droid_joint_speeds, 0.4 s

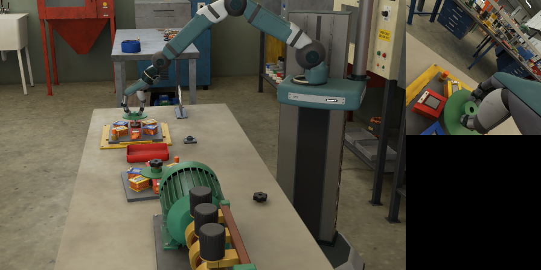R joints 71 50 83 10 0, 291 -641 103, 0 0 -100, 32 -95 0, 26, tips 15 25 124, 21 66 125, 4 68 125. Torso joints 635. Base. Camera 1955 343 681, -87 -36 -33, -38 92 -1

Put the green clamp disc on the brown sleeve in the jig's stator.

[0.00, 0.14, -0.03, -0.11, 0.00, 0.88, 0.000, 0.000, 0.000, 0.000, 0.000, 0.000, 0.000, 0.000, 0.000, 0.000, 0.000, 0.000, 0.000]
